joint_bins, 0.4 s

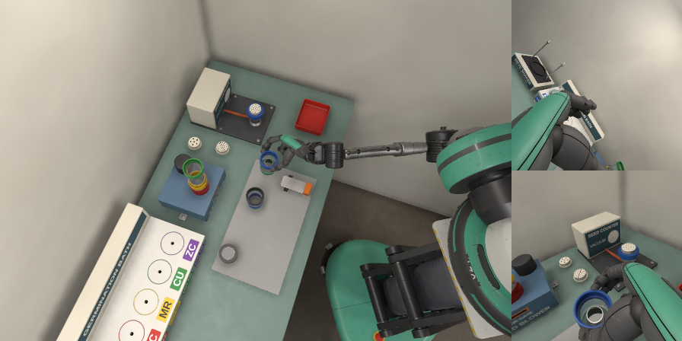R joints -21 25 17 121 -7 -58 103, 434 -448 128, 69 11 -72, 16 -99 0, 51, tips 15 12 124, 24 78 125, 6 79 125, -10 40 59, -22 41 53. L joints 11 28 6 137 57 -56 87, 461 121 454, 28 -96 -2, -95 -28 13, 96, tips 15 12 123, 21 -106 124, 4 -106 125, -13 -107 122, -28 -104 102. Torso joints 311. Camera 568 38 1199, -7 -39 -92, -98 19 0

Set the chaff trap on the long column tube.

128 129 130 131 131 124 126 95 128 128 128 128 128 128 128 128 128 128 129 127 128 129 127 128 128 128 128 128 128 128 255 128 128 128 128 128 128 128 128 128 128 128 128 128 128 128 128
